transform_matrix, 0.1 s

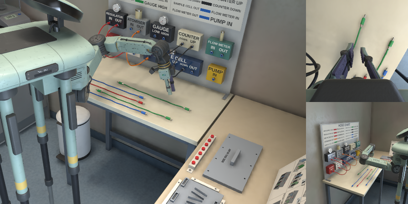R 693 -172 97, 23 -19 -95, -83 -56 -9, 20. Base. Camera -470 -1130 984, 62 57 -54, 71 -70 8
matrix: 0.514 -0.827 0.230 0.693 -0.808 -0.556 -0.193 -0.172 0.287 -0.087 -0.954 0.097; gripper: 0.020
base: 0.000 0.000 0.000

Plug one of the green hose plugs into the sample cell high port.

matrix: 0.376 -0.901 0.216 0.709 -0.880 -0.420 -0.222 -0.211 0.290 -0.106 -0.951 0.085
